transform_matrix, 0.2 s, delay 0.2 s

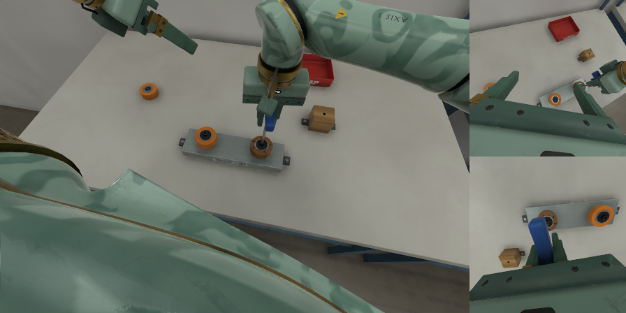R 405 101 993, 0 0 -100, -42 91 0, 18. L 399 314 1129, 60 -23 -77, -31 -95 4, 110. Base. Camera 125 31 1349, 41 22 -88, 47 -88 0
right matrix: -0.909 -0.417 -0.004 0.405 -0.417 0.909 -0.003 0.101 0.005 -0.001 -1.000 0.993; gripper: 0.018
left matrix: 0.738 -0.307 0.602 0.399 -0.210 -0.951 -0.227 0.314 0.642 0.041 -0.766 1.129; gripper: 0.110
base: 0.000 0.000 0.000

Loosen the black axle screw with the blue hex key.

right matrix: -0.266 -0.964 -0.003 0.400 -0.964 0.266 0.000 0.107 0.001 0.003 -1.000 0.993; gripper: 0.000
left matrix: 0.737 -0.307 0.602 0.399 -0.210 -0.951 -0.227 0.314 0.642 0.041 -0.766 1.129
